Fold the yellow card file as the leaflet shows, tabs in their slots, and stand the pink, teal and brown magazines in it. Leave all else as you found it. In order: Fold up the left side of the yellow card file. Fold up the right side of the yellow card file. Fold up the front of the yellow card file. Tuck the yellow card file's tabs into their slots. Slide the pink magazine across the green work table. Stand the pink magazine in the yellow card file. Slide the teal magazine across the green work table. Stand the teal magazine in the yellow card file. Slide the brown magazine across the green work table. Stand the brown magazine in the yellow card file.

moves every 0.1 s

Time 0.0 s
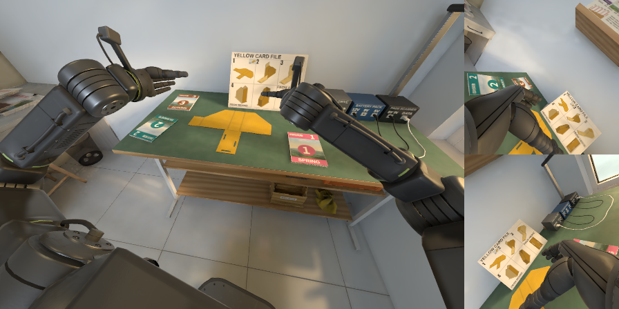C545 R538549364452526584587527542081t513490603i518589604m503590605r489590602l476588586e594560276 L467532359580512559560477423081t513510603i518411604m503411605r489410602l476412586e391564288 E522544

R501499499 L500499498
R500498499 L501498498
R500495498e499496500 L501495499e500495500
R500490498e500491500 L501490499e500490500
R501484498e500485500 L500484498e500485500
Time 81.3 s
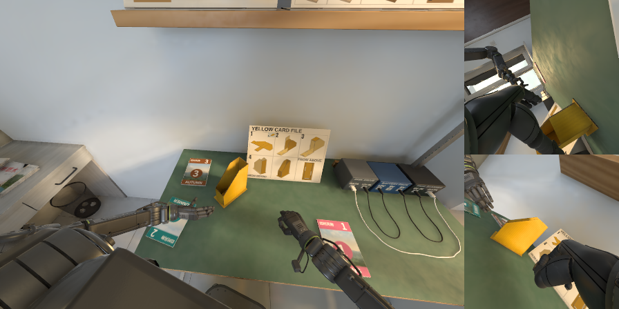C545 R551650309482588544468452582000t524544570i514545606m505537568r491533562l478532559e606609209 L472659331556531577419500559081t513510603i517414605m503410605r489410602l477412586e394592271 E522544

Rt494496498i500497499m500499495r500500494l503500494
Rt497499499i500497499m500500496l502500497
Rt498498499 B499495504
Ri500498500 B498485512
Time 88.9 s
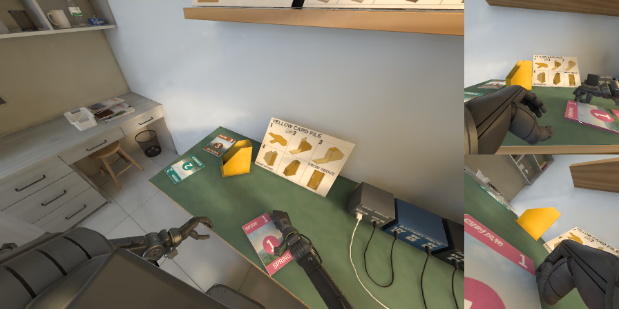C545 R549679326487585550477448582000t518537568i515538604m505536562r491533556l481532550e581623219 L481660304578562495473527407024t513479604i518442605m503443605r489441602l476440592e391591260 E522544

R451499493500492500500 L502505490482490491500
R467499493 L502503492487493494500
R483499495500497501500
hold
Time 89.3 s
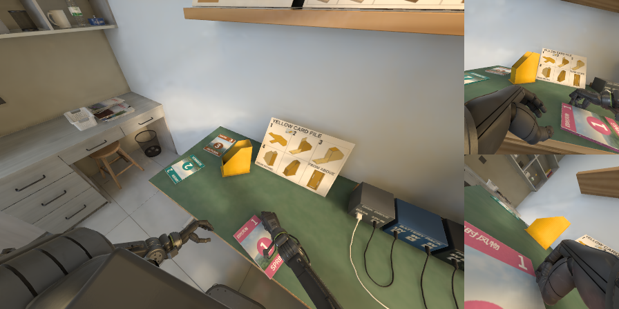C545 R538679324484585549472448581000t518537568i515538604m505536562r491533556l481532550e577625220 L482661302583556493482515403024t513479604i518442605m503443605r489441602l476440592e392592258 E522544

hold
Ri499503501
hold
Ri499503501
R499499498i500501500 L500500498499499499500
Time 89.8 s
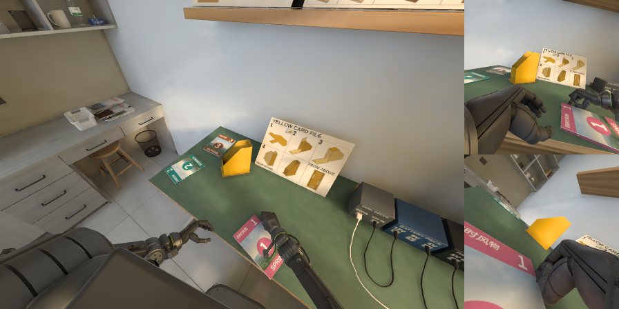C545 R538679324483585549472448581000t518537568i514541605m505536562r491533556l481532550e577625220 L482661302583556493482514403024t513479604i518442605m503443605r489441602l476440592e392592258 E522544

R488499494500497500500 L501502496494496496500
R476500488500494500500 L502504493488493493500
R467500482499492500500 L503505491484491491500
R465499478499492500500i500501500 L502506489482490490500
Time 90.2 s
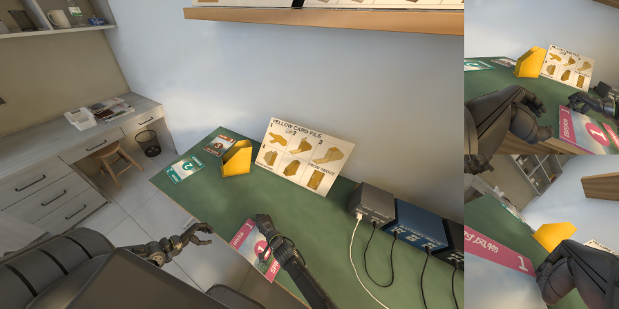C545 R530679320480586547467449579000t518537568i515538604m505536562r491533556l481532550e576625219 L482662300588548493490502400024t513479604i518442605m503443605r489441602l476440592e392593257 E522544

R469499478499492499500 L502506489481489490500
R474499480499493500500 L502507489482490491500
R483500486499495500500 L502505492487493493500
R492500492500497500500
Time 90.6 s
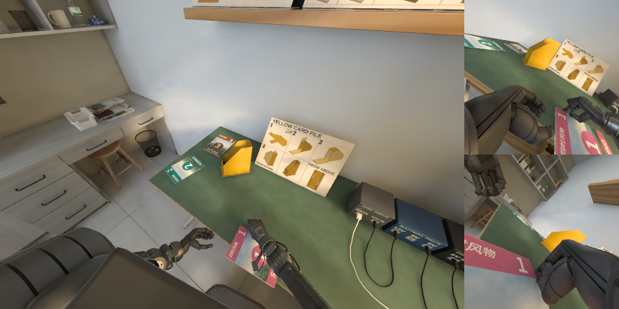C545 R522679315478586545461450577000t518537568i515538604m505536562r491533556l481532550e576625218 L483664297593537494500484401024t513479604i518442605m503443605r489441602l476440592e393595255 E522544

R497500497
hold
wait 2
R503488503 L500496491495496496500
R505476507500501500500i499502501 L500492482488491492500
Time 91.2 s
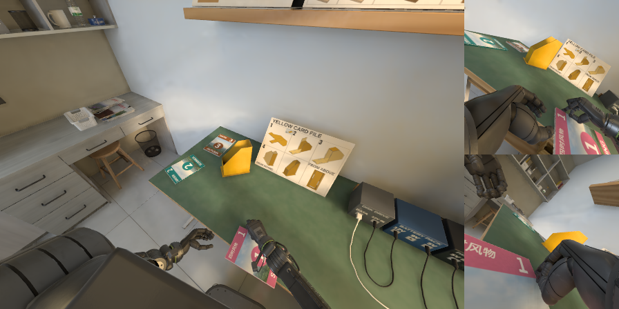C545 R521678314477586545461450577000t518537568i515538604m505536562r491533556l481532550e577625218 L483664296593536494501481402024t513479604i518442605m503443605r489441602l476440592e393595254 E522544

R510464514501502501500i499501500e522491511 L499487470479485485500
R514457519501504501500i500502501e523490514 L499483461472481480500
R518452524502506501500e523489516 L498481455468478476500e492486481
R520449526502507501500i500501501e520489517 L499482454467477475500
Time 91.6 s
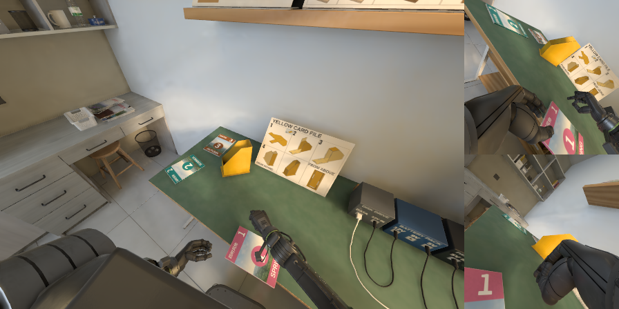C545 R525667320478586546463449578000t518537568i515538604m505536562r491533556l481532550e584622222 L483659287598519504512457410024t513479604i518442605m503443605r489441602l476440592e391592247 E522544

R521448528502507501500i500501500 L501491459466476476500
R520447529502507501500 L506504467465476477500
R521447529502507501500 L511525479464476478500
R521447529503507501500i500499500 L515540490465477480500
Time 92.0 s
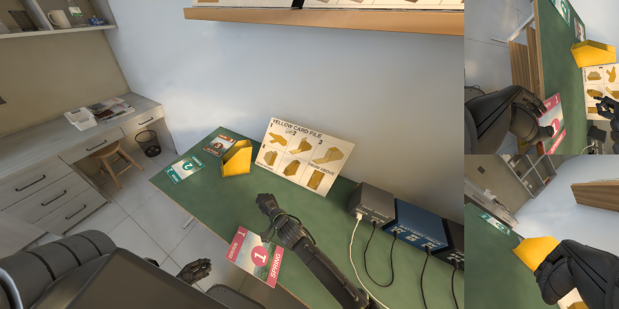C545 R532647331482585550471447580000t518537568i515540604m505536562r491533556l481532550e590618229 L484658275595497532516418445024t513479604i518442605m503443605r489441602l476440592e393592239 E522544

R521447529503507501500 L516542497469480484500
R520450527502507501500i500499500 L514537499475484488500
R514465519i500501500 L511532499478487490500
R507481509501503500500 L510529499480488491500
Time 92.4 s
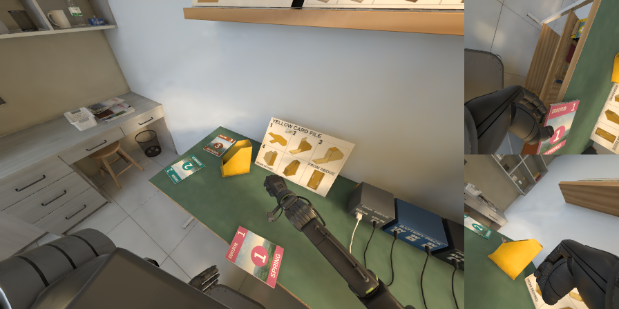C545 R539631340485583553478445580000t518537568i515539604m505536562r491533556l481532550e593614236 L488671274585495553508403477024t513479604i518442605m503443605r489441602l476440592e401602235 E522544

L509528500481488491500
L509526500482489492500
Ri499501501 L506519499487492495500
hold
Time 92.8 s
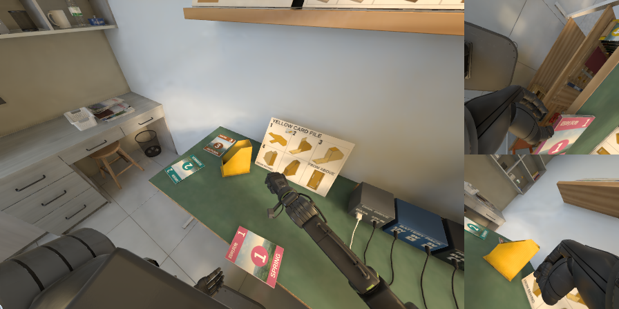C545 R540629341486583554479444580000t518537568i515538604m505536562r491533556l481532550e593613237 L491679275577498563501400496024t513479604i518442605m503443605r489441602l476440592e406607233 E522544

hold
Ri500502501
Ri500501500
hold
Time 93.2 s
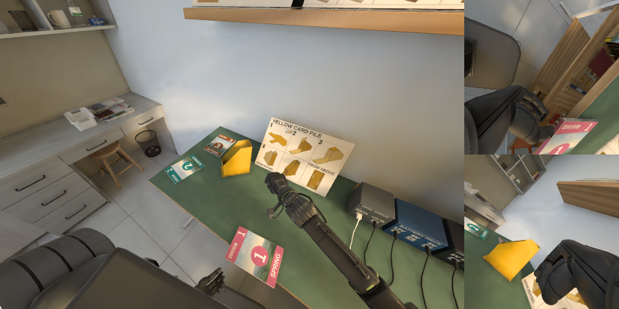C545 R540629341486583554479444580000t518537568i515540605m505536562r491533556l481532550e593613237 L491681275576500565500400500024t513479604i518442605m503443605r489441602l476440592e407607233 E522544

L506500505
Ri500499500 L517500514
L525500521
L528499523
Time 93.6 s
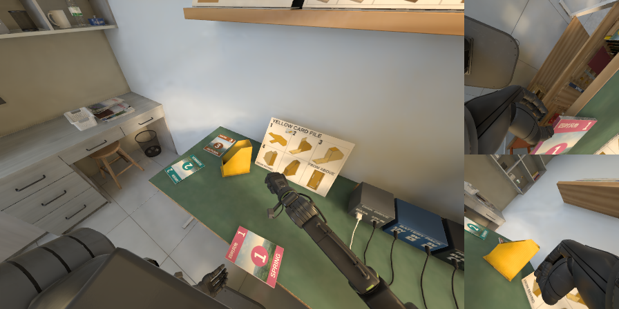C545 R540629341486583554479444580000t518537568i515540604m505536562r491533556l481532550e593613237 L495681279576500565500400500024t513479604i518442605m503443605r489441602l476440592e410610234 E522544

Ri500501500 L527499522
L525499521
L520500517
hold
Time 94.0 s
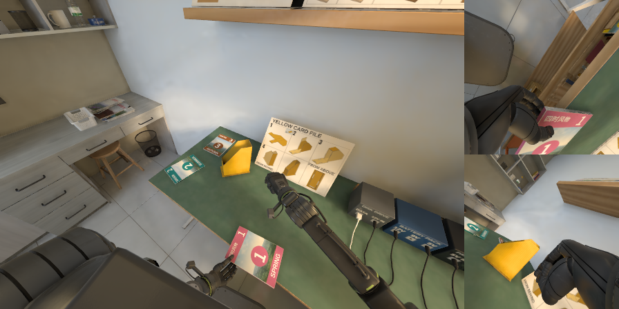C545 R540629341486583554479444580000t518537568i515540604m505536562r491533556l481532550e593613236 L504681286576500565500400500024t513479604i518442605m503443605r489441602l476440592e415615239 E522544

R500499499
hold
L500499499
hold
hold
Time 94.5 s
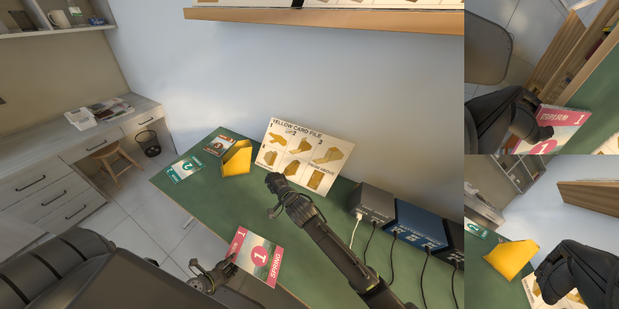C545 R540629341486583554479444580000t518537568i515540604m505536562r491533556l481532550e593613237 L505681287576500565500400500024t513479604i518442605m503443605r489441602l476440592e415616240 E522544

Lt500498500i500502500m500502500r500504500l501503500
Lt500495500i500504500m500504500r500506500l501506500
Lm500505500r500506500
Lt500496500i500504500m500505500r500506500l500505500
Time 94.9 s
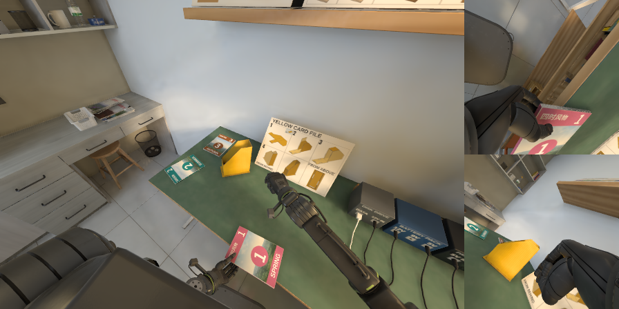C545 R540629341486583554479444580000t518537568i515540604m505536562r491533556l481532550e593613237 L505681287576500565500400500017t513475604i518445605m503446605r489447603l477445592e415616240 E522544

Lt500496500i500504500m500505500r500506500l500506500
Lt500496500i500504500m500505500r500506500l500506500
Lt500496500i500504500m500505500r500506500l500506500
Lt500496500i500504500m500505500r500506499l500506500
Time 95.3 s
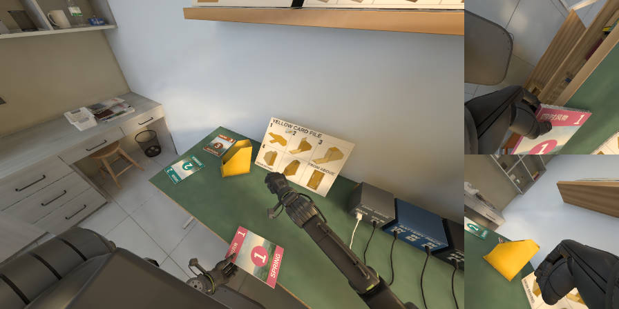C545 R540629341486583554479444580000t518537568i515540604m505536562r491533556l481532550e593613237 L505681287576500565500400500007t513471605i518450605m503452605r489453603l477452592e415616240 E522544

Li500504500m500505500r500501499
Lt500501500i500505500m500499500
Li500505500m500499499
Lt500500499
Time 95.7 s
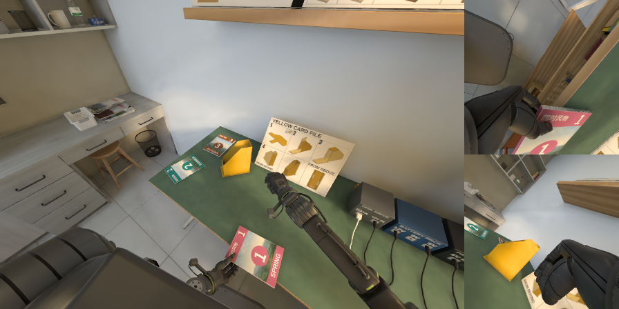C545 R540629341486583554479444580000t518537568i515540604m505536562r491533556l481532550e593613237 L505681287576500565500400500007t513473605i518454606m503453605r489454602l477455592e415616240 E522544

Lt502480493i499507497m500506498r501502499l500502499
Lt504464482i499515492m501511496r501504498l500503499
L500498499t507456471i498522486m501514493r501505498l501503499
L499490501t507458472m501513493l502504499
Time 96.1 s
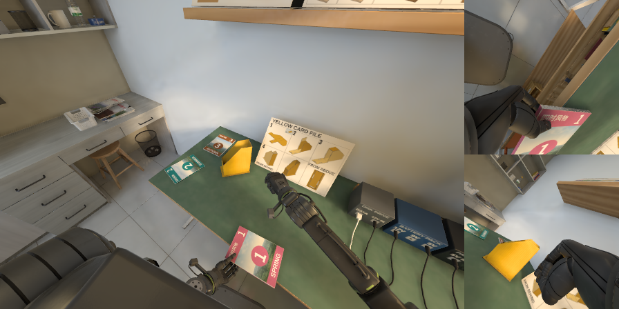C545 R540629341486583554479444580000t518537568i515540604m505536562r491533556l481532550e593613237 L505680287576500565500400500002t513469604i516455605m503455605r490455602l476456592e415616240 E522544

L498479504
L494463513503501501500
L489450523506502503500l500502499
L485444533511504506500
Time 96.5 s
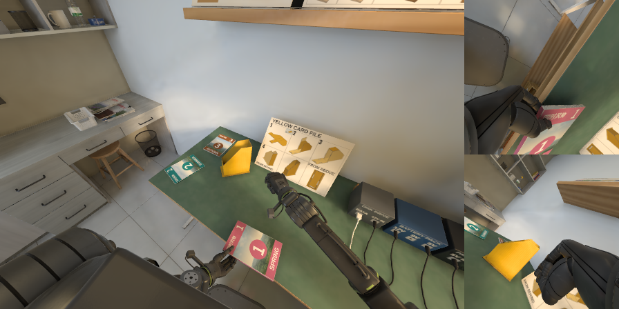C545 R540629341486583554479444580000t518537568i515540604m505536562r491533556l481532550e593613237 L503668292577500564503400496001t514469604i518455605m501456605r490456601l477459591e409612246 E522544

L483444540515506508500
L482448544518507510500
L481452546519507511500
L480455548520507511500
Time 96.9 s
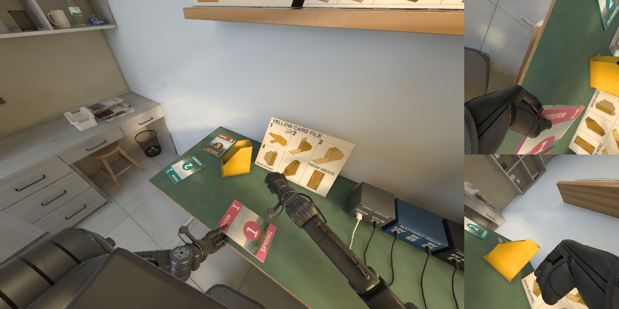C545 R540629341486583554479444580000t518537568i515540604m505536562r491533556l481532550e593613236 L497651307582498557515404476001t514469604i518455605m501456605r490456601l477459591e400603260 E522544

L480457549520507511500t505459472m503513492
L480460549520507510500
L479462549520507511500
L479463549520507511500
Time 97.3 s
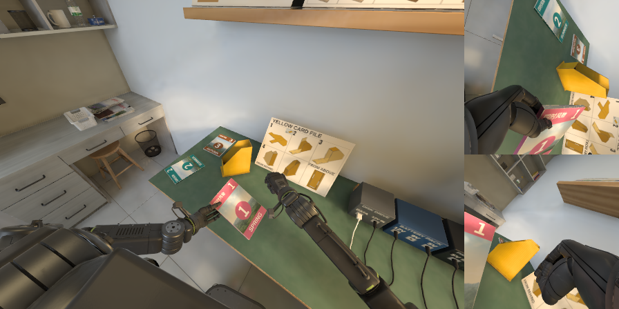C545 R540629341486583554479444580000t518537568i515540604m505536562r491533556l481532550e593613236 L490638324587497549524415453002t515469604i518455605m505455604r490456601l477459591e394592272 E522544

L480464549520507511500
L480466548519506511500
L480467548519506511500
L480468548519506511500t503459472m500513493
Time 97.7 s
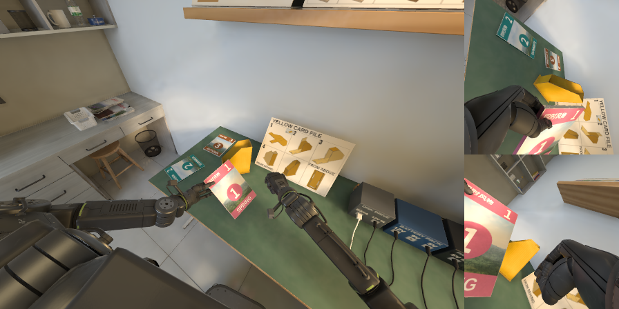C545 R540629340486583554479444580000t518537568i515540604m505536562r491533556l481532550e593613236 L484628338591499542529429436001t515469604i518455605m505455604r490456601l477459591e391580279 E522544

L480469547519507511500
L481470547519507511500
L481472546519507511500
L481473546519506511500m503514492
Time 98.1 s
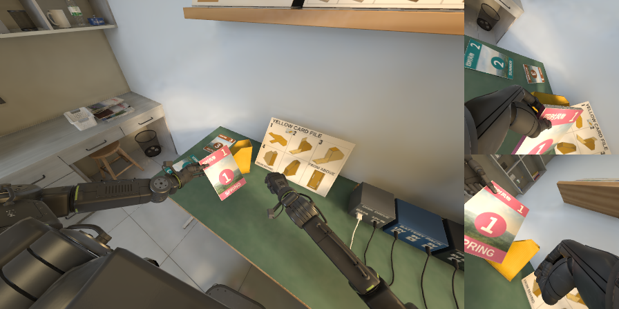C545 R540629340486583554479444580000t518537568i515540604m505536562r491533556l481532550e593613236 L477617357594503533531452418001t514469604i518455605m501456604r490457601l477459591e390573283 E522544

L481474545520506511500
L483475544520507511500
L484475544519507511500
L486475543519507511500
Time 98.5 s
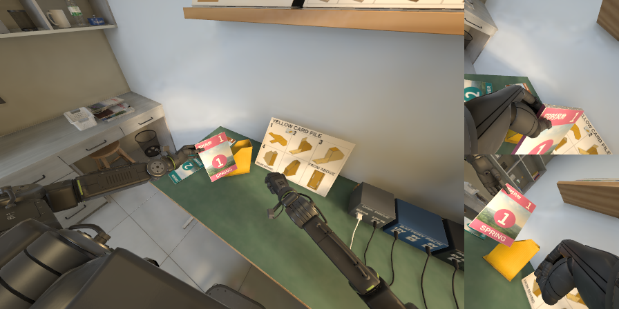C545 R540629340486583554479444580000t518537568i515540604m505536562r491533556l481532550e593613236 L471609372596509526527476407001t514469604i518455605m504456604r490457601l477459591e391575284 E522544

L482479544519506512500
L479483543519505512500
L478487541518504512500
L485489534516504509500
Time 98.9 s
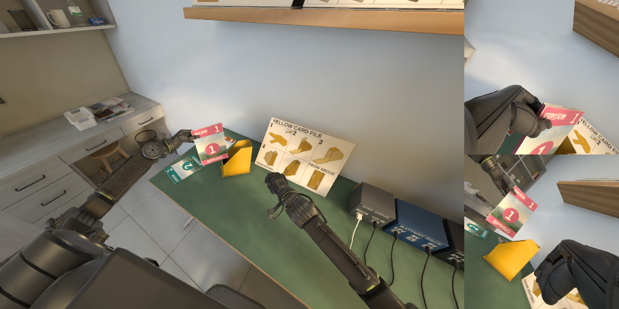C545 R540629340486583554479444580000t518537568i515540604m505536562r491533556l481532550e593613236 L465603387596518522522501402001t514469604i518455605m504456604r490457601l477459591e405599282 E522544

L492491526513504507500
L497494515509503504500
L499496506t502460473i498523487m500513492l500500501
Lr500501500l501501500
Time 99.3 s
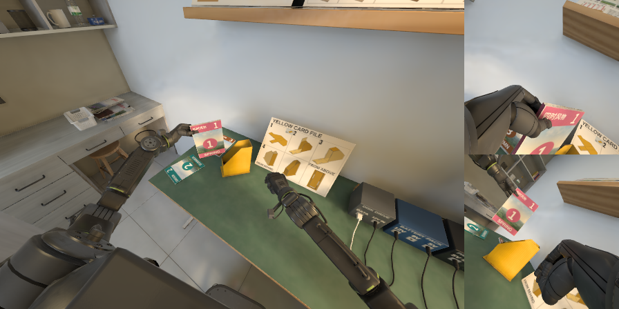C545 R540629340486583554479444580000t518537568i515540604m505536562r491533556l481532550e593613235 L463602392596521520518511402001t514469604i518455605m504456604r490457601l477459591e413603287 E522544

hold
hold
hold
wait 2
L501498497
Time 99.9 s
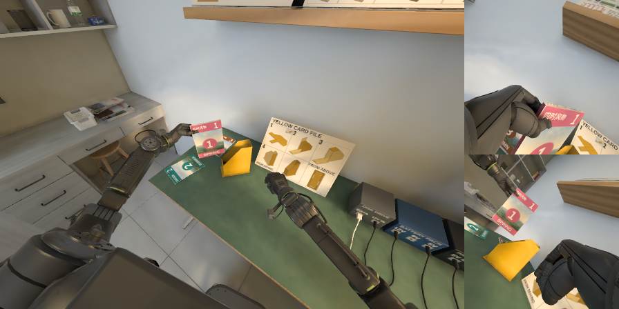C545 R540629340486583554479444580000t518537568i515540604m505536562r491533556l481532550e593613236 L463602393596520521519511402001t514469604i518454605m505456604r490456601l477459591e413603287 E522544

hold
hold
hold
L517503503500501500500
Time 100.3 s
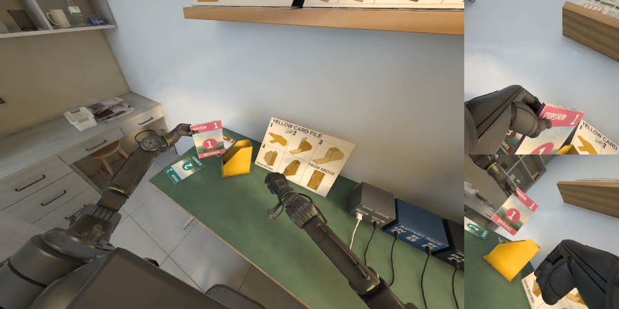C545 R540629340486583554479444580000t518537568i515540604m505536562r491533556l481532550e593613236 L463602392596520521519511402001t514469604i518454605m505456604r490456601l477459591e413603287 E522544

L534508507500502500500
L547511510500503501500
L551512511500503501500
L551512511t501460473r500503499
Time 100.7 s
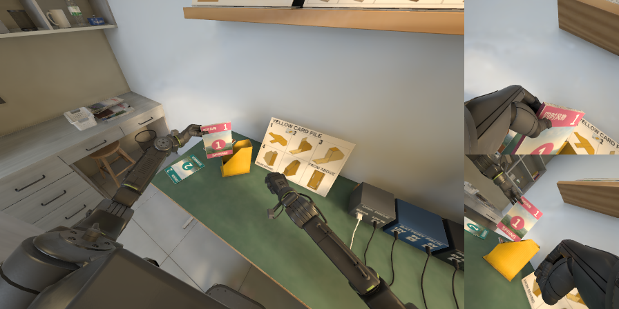C545 R540629340486583554479444580000t518537568i515540604m505536562r491533556l481532550e593613236 L474605395596521518516511402001t514469604i518454605m505456604r490456601l477459591e420605292 E522544

L550512511
L548513510500501500500
L544516508
L533524507
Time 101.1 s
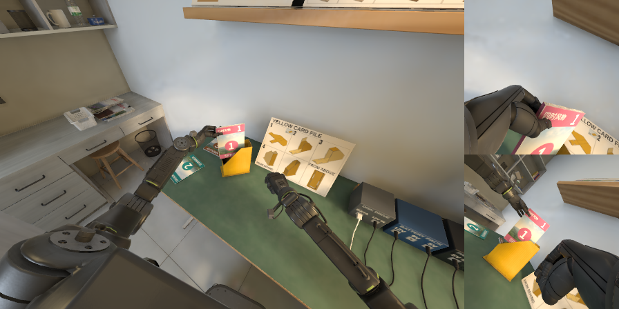C545 R539629340486583554479444580000t518537568i515540604m505536562r491533556l481532550e593613236 L492611400596521516514511402001t514469604i518454605m505456604r490457601l477459591e432607298 E522544

L522533507499500500500
L511540508498499500500
L504544508497499499500
L501542507497500499500
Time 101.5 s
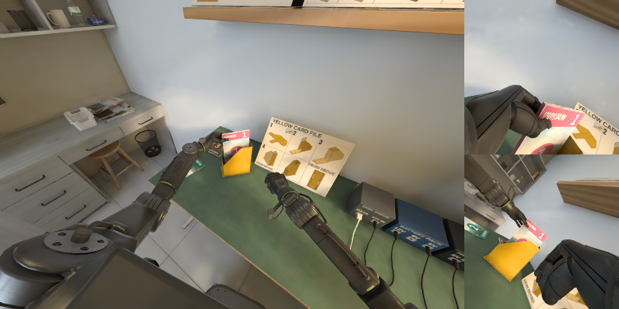C545 R539629340486583554479444580000t518537568i515540604m505536562r491533556l481532550e593613236 L497623403596521516514509401001t514469604i518454605m505456604r490457601l477459591e444609300 E522544

L500538504
L501531502
L501525499
L501516498
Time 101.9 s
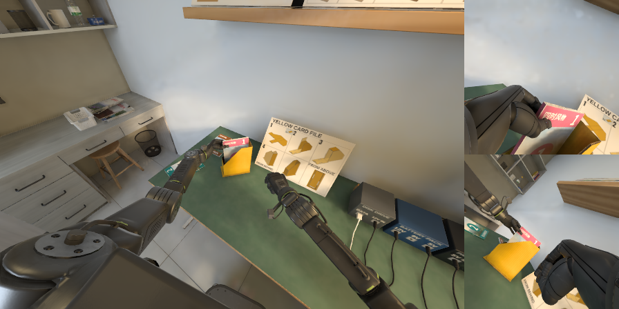C545 R539629340486583554479444580000t518537568i515540604m505536562r491533556l481532550e593613235 L497636404597521515514508401001t514469604i518454605m505456604r490457601l477459591e452606304 E522544

hold
hold
hold
hold
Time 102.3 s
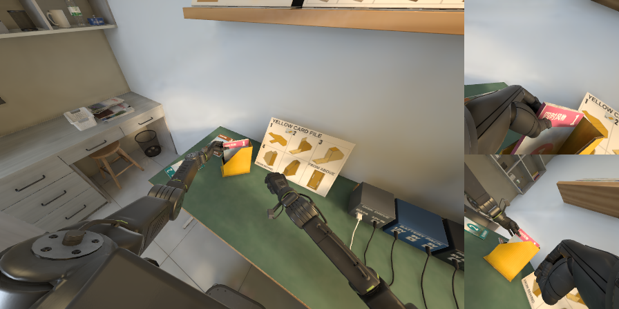C545 R539629340486583554479444580000t518537568i515540604m505536562r491533556l481532550e593613236 L497638404597521515514508401001t514469604i518454605m505456604r490457601l477459591e453606306 E522544

Lt500469484i499518491m499511494l501501500
Lt499488496i500506497m499504498r500501500
Lt500501500i500499500m500499500r500499500l500499500
L500499498499500500500r500498500
